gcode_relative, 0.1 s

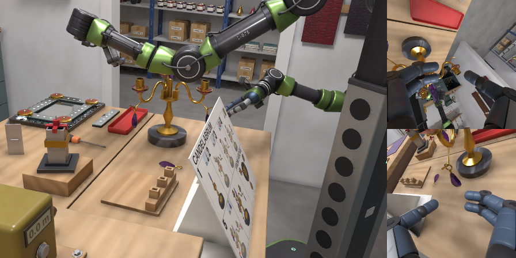R 285 266 143, 22 79 -57, 82 -47 -33, 44, tips 0 -31 129, 12 30 131, -12 30 131. L 567 550 303, 19 -65 -74, 76 -38 52, 42, tips 0 30 129, 12 -29 130, -12 -29 130. Base. Camera -645 1080 602, 74 -54 -39, -55 -83 9

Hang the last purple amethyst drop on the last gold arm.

T1 G91 G1 X-0.7 Y-5.0 Z-0.3 A-0.9 B0.3 C-0.3 S43.8
T2 G91 G1 X2.1 Y4.0 Z9.3 A6.9 B-2.6 C0.1 S42.1
